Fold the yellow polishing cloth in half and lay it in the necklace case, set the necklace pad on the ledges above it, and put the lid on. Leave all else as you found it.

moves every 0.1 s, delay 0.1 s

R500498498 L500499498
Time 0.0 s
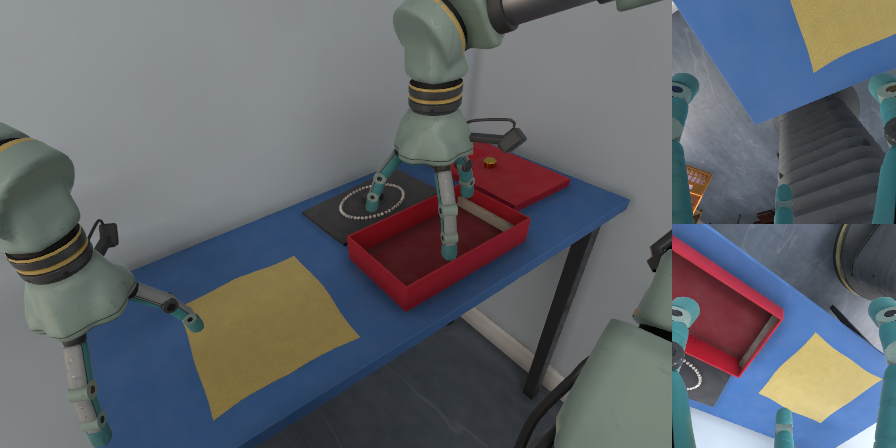C536 R525579364500600500421500439142t500418647i571541647m429541647e576502318 L432591318500600500579500561142t500582647i571459647m429459647e395517260

hold
R501498498
R504499498500500501500
R507499497500500502500
R511499497500500503500
R514499496500500503500
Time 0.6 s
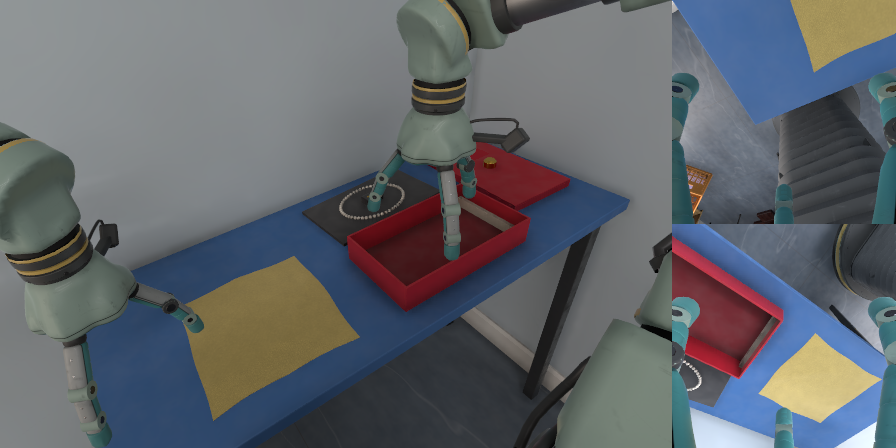C536 R526579364499600500421499439142t500418647i571541647m429541647e577503317 L432591318500600500579500561142t500582647i571459647m429459647e395517261

R517500495500499504500e520514493
R518500493500499505500e523517491
R519503492500498506500e527522491
R519505491500498507500e527524490
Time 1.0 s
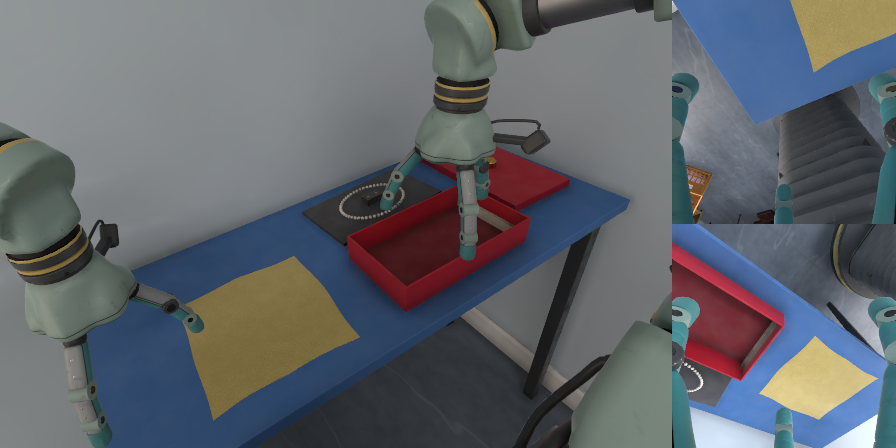C536 R531580364494600499421495439142t500418647i571541647m429541647e584506315 L432591318500600500579500561142t500582647i571459647m429459647e395517261

R518508491500496508500e528528491
R517510490499495509500e528532492 L499499499
R513513490499494510500e528537494
R509516490499492510500e526541496
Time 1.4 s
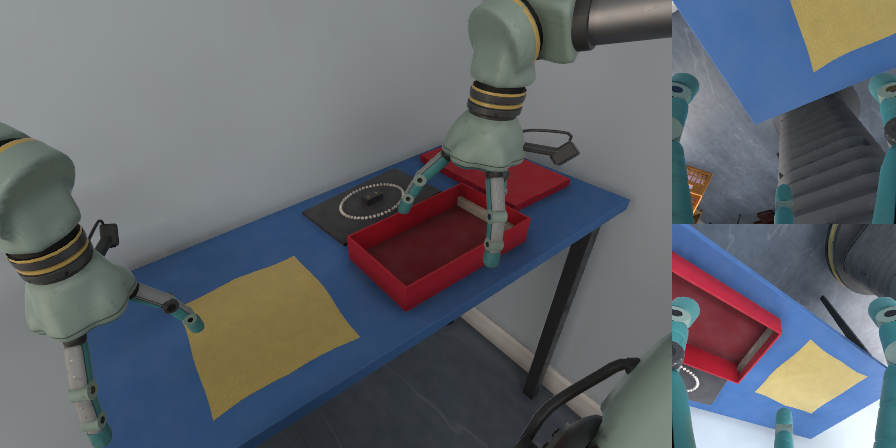C536 R538582362485599497424487436142t500418647i571541647m429541647e594515312 L432591318500600500579500561142t500582647i571459647m429459647e395517261

R504519490499491511500e524545499
R499520490499488511500e520548503
R492521490499486512500e517552507
R485521491499484512500e512553512
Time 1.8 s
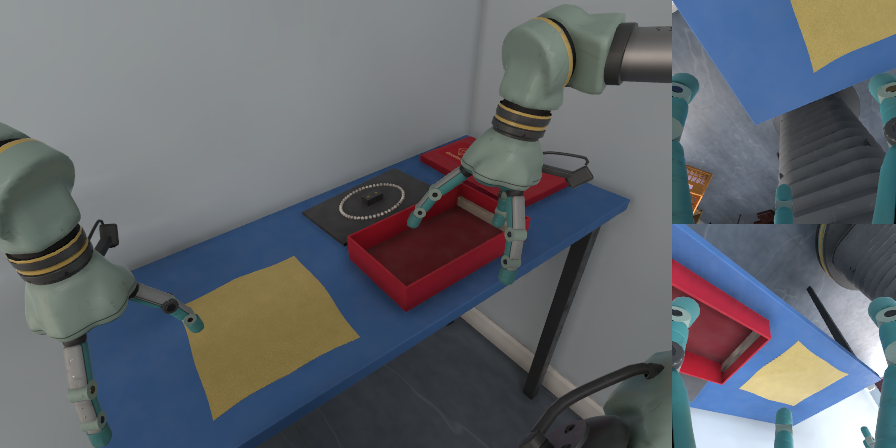C536 R540588359474596493433476430142t500418647i571541647m429541647e603529311 L432591318500600500579500561142t500582647i571459647m429459647e395517261

R478520493500482512500e507552516
R472518494501480511500e500552523
R466516494502478511500e495552527
R461512495504476510500e490548531
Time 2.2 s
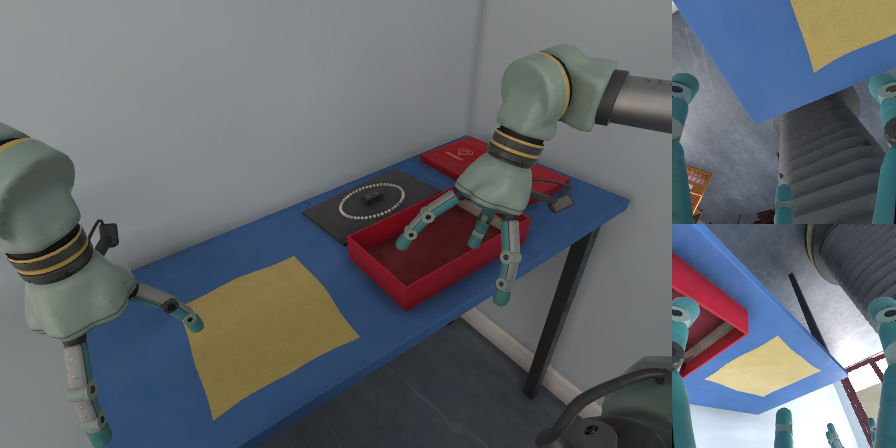C536 R534595356463592485452467419142t500418647i571541647m429541647e606545316 L432591318500600500579500561142t500582647i571459647m429459647e395517261

R456508496505474509500
R453504496506473508500
R452500495507472507500e473528539 Le502501502
R453497495508472505500e471520539
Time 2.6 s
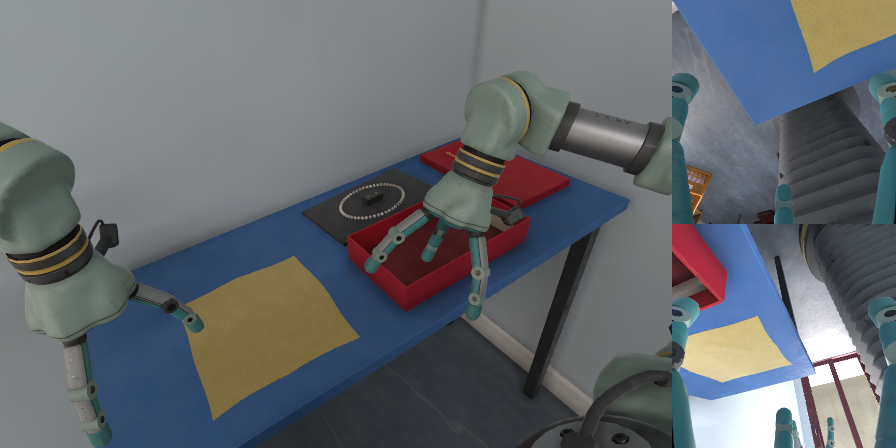C536 R521599353459588476480466408142t500418647i571541647m429541647e600560325 L432591318500600500579500561142t500582647i571459647m429459647e395517260

R455494495509473502500e468511539
R459492494509474500500e465503538
R464491495510475497500e466497535
R469490495511476495500e467491532
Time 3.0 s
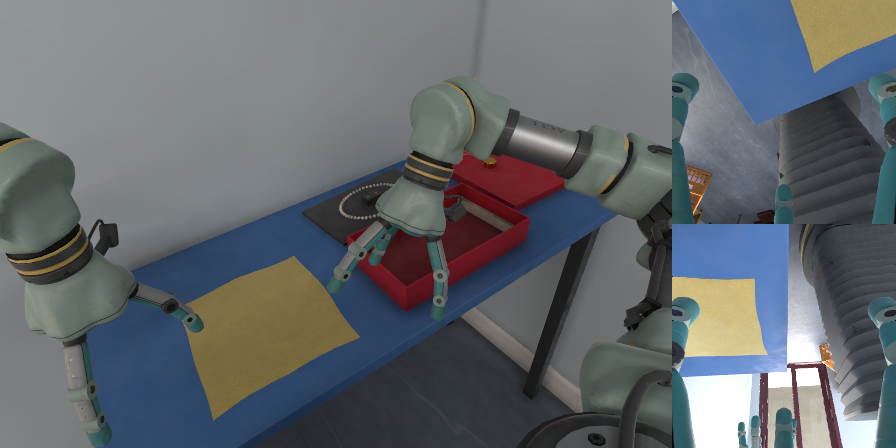C536 R507598350463588471511474404142t500418647i571541647m429541647e589565336 L432591318500600500579500561142t500582647i571459647m429459647e395517260

R473490496511478494500e468487528 Le501502502
R478489497511480493500e470482523
R482489498511482491500e473480520
R486488499511484490500e475477517
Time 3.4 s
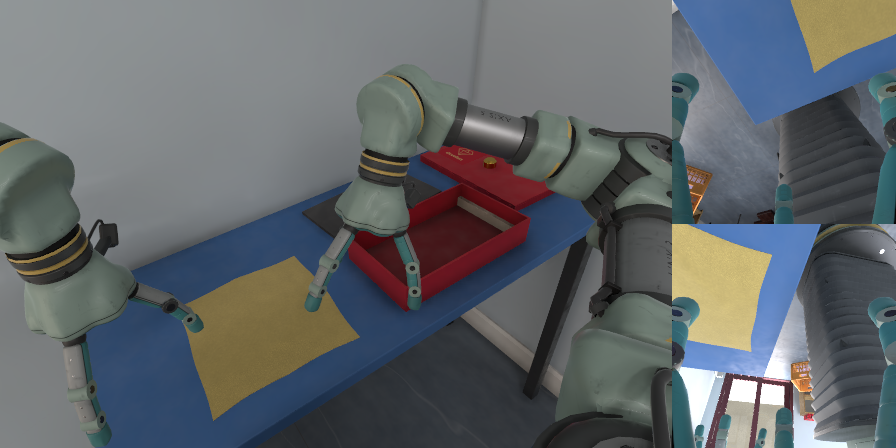C536 R498595348474593475535485408142t500418647i571541647m429541647e577561344 L432591318500600500579500561142t500582647i571459647m429459647e395517260

R489488500511486490500e477477514
R492488501511488491500e478476511
R494488501510489491500e480477509
R496488502509491491500e483478507
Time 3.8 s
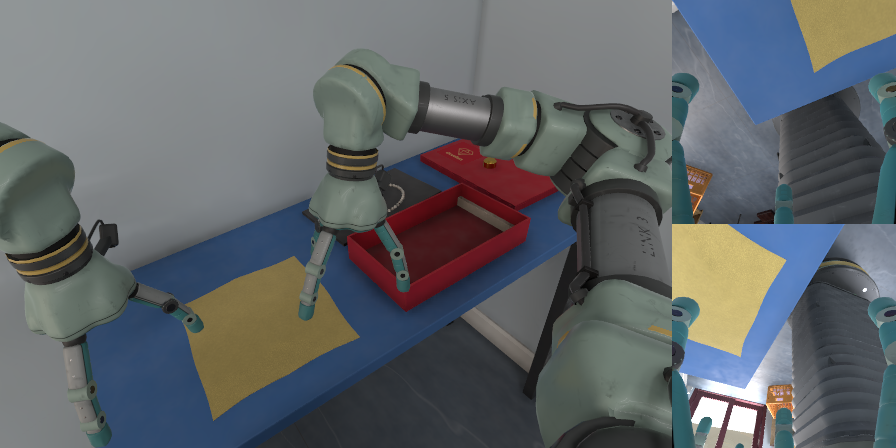C536 R494592348486598484549493413142t500418647i571541647m429541647e569553348 L432591318500600500579500561142t500582647i571459647m429459647e395517261

R497488502508492492500e483480506
R498489501507493493500e486481504
R498490501507494494500e489485503
R499491501505496495500e491486502
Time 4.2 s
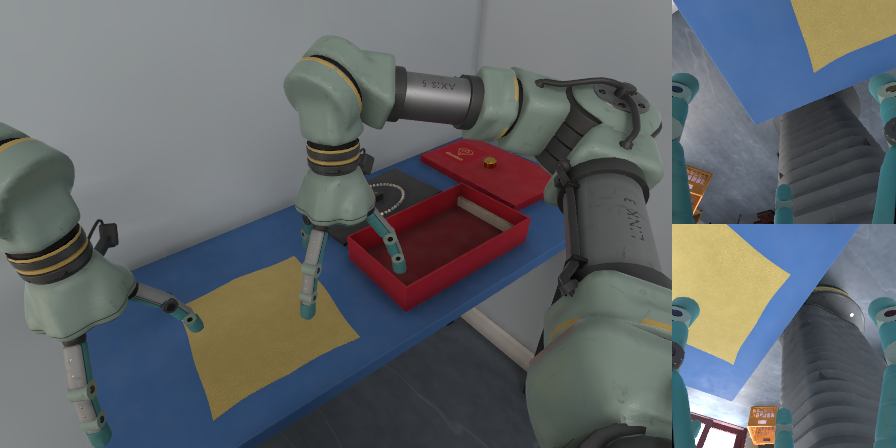C536 R493589349495600494557498418142t500418647i571541647m429541647e564547349 L432591318500600500579500561142t500582647i571459647m429459647e395517261

R500493500504497496500
R500495500
R500497499
R500498499501500499500
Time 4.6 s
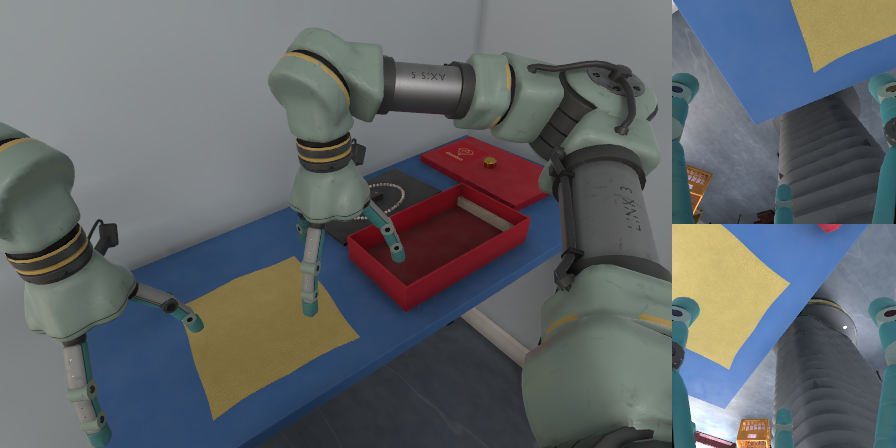C536 R493587350500600499561500420142t500418647i571541647m429541647e562543349 L432591318500600500579500561142t500582647i571459647m429459647e395517261

hold
hold
hold
hold
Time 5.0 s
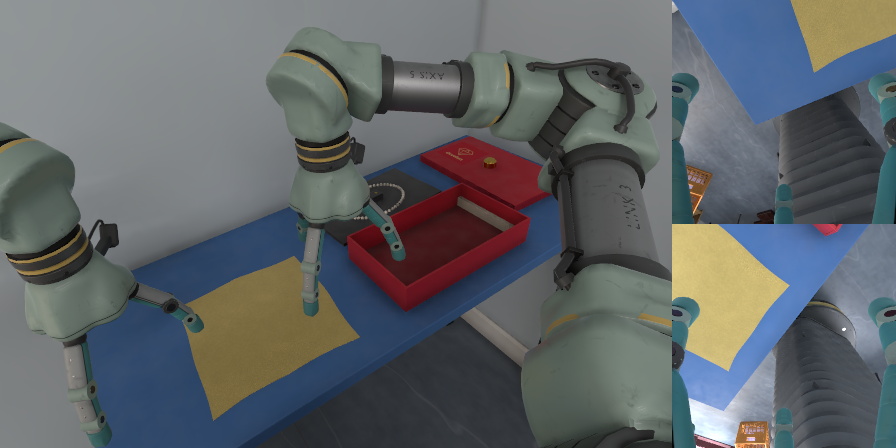C536 R493587350500600500561500420142t500418647i571541647m429541647e562542349 L432591318500600500579500561142t500582647i571459647m429459647e395517261

hold
R499497497
hold
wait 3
B501497500
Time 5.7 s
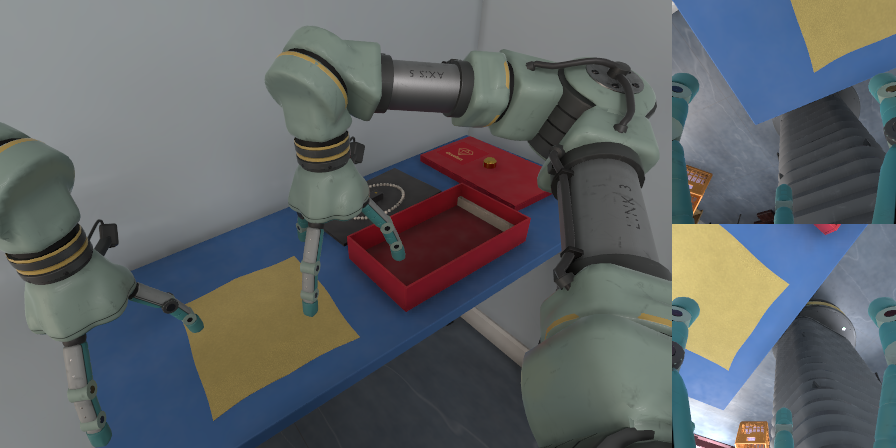C536 R493586350500600500561500420142t500418647i571541647m429541647e561542349 L432591318500600500579500561142t500582647i571459647m429459647e395517261

B502490499
B505481497
B507471495
B509462494
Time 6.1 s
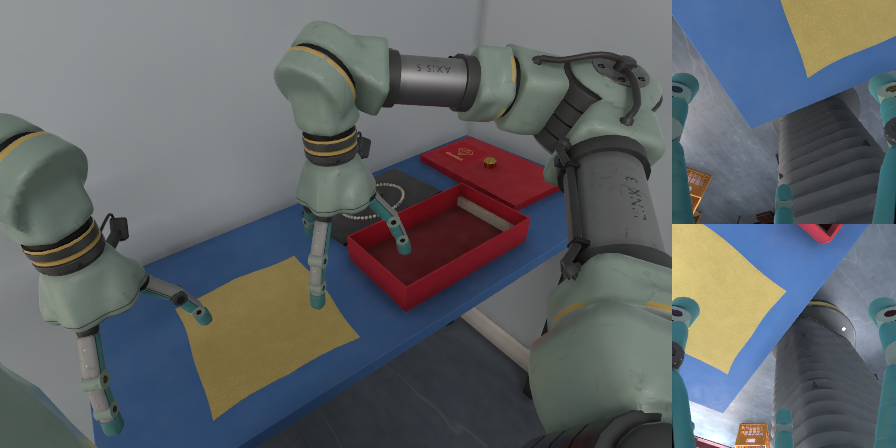C536 R497586353501600500560500420142t500418647i571541647m429541647e565542352 L436591322500600500580500560142t500582647i571459647m429459647e397517264

B511455494
B513449493
B514444492
B515440491
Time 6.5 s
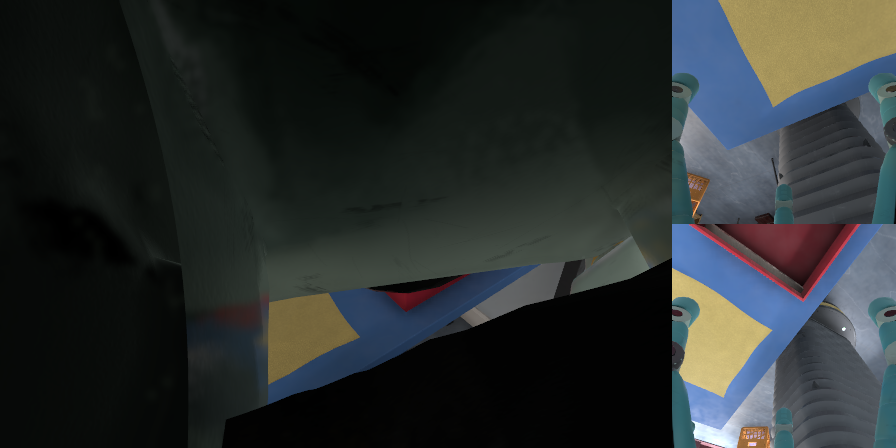C536 R513586370500600500559500419142t500418647i571541647m429541647e579542365 L451591340500600500581500559142t500582647i571459647m429459647e410517281

B515437490
B515435490
B515436491
B515438491
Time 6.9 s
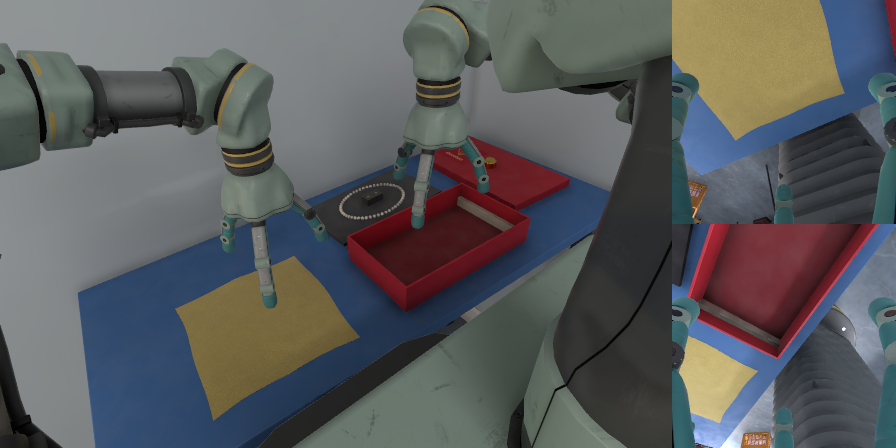C536 R534587391500600500556500417142t500418647i571541647m429541647e600542384 L472591363500600500583500556142t500582647i571459647m429459647e429517304

B514441491
B514445492
B512451493
B510457494
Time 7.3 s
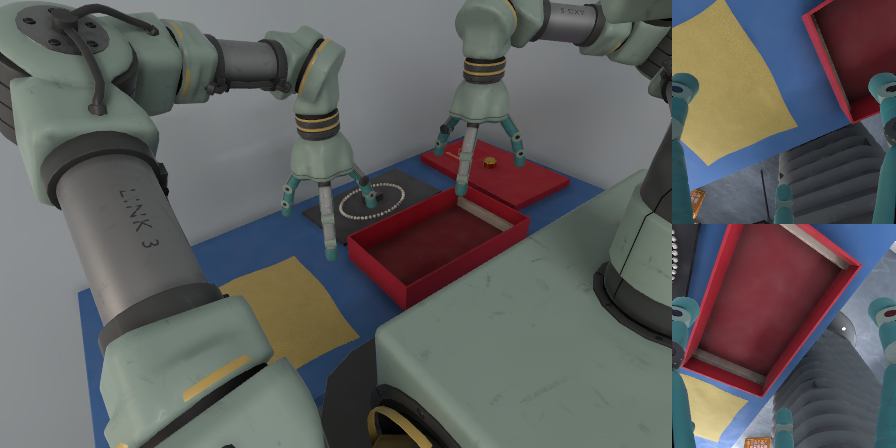C536 R555586410500600500554500416142t500418647i571541647m429541647e620542401 L492591383500600500584500554142t500582647i571459647m429459647e447517326

B508465495
B507474496
B505484497
B502493499
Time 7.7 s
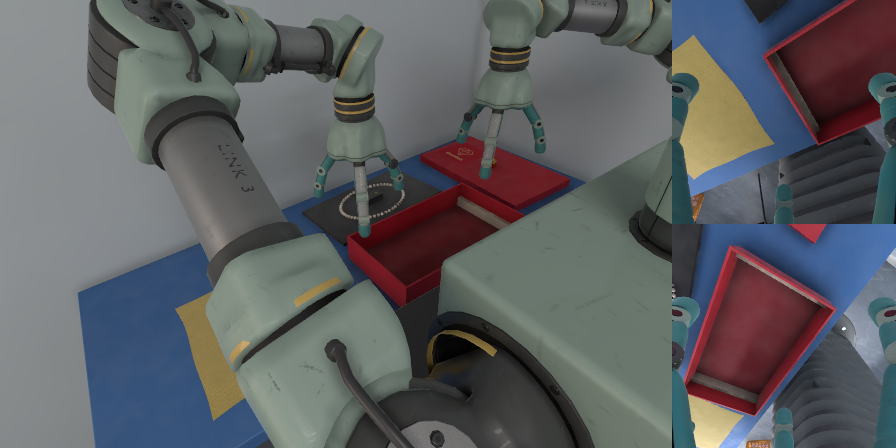C536 R566587420500600500553500415142t500418647i571541647m429541647e633542412 L503591394500600500585501553142t500582647i571459647m429459647e459517339

hold
hold
hold
hold
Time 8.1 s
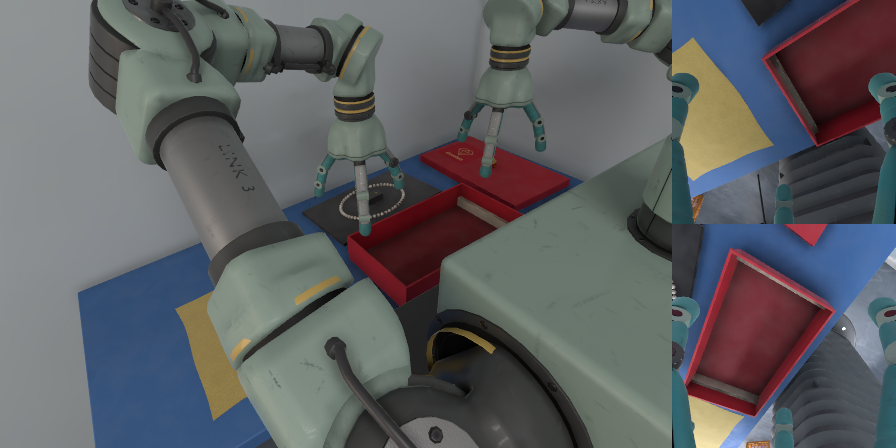C536 R566586420500600500553500415142t500418647i571541647m429541647e634542413 L502591394500600500585500553142t500582647i571459647m429459647e460517340

hold
hold
hold
hold
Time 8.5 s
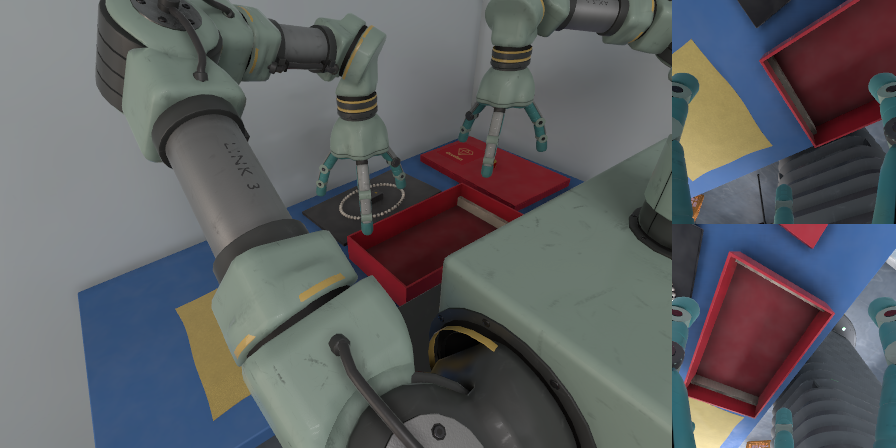C536 R567587421500600500553500415142t500418647i571541647m429541647e635542413 L503591395500600500585500553142t500582647i571459647m429459647e460517341

R485501492500498500500t500507500i494496500m506496500 L487500492500495500500t500492500i493504500m507504500
R469504486500495500500t500512500i490494500m510494500 L474503485500490500500t500488500i489506500m511506500
R450508479500492500500t500511500i490494500m510494500 L458505477500483500500t500489500i490506500m510506500
R437510474500490500500t500509499i491495499m509495499 L448507471500480500500t500491500i491505500m509505500
